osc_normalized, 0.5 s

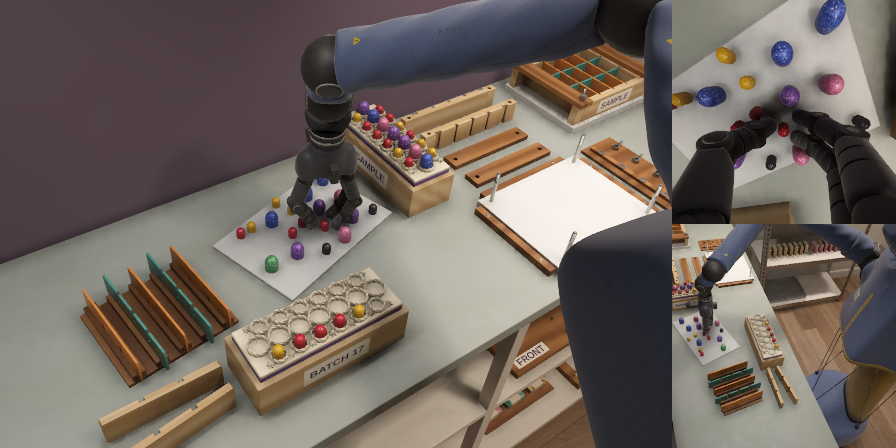R 843 61 34, -1 0 -100, 15 -99 0, 18, tips 0 -21 177, 15 19 178, -15 19 178. Camera -24 235 866, 70 -16 -69, -18 -98 4

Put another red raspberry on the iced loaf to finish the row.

[-0.004, 0.003, 0.000, 0.000, 0.000, 0.000, 0.91, 0.000, 0.034, 0.000, 0.000, -0.032, 0.000, 0.000, -0.032, 0.000]
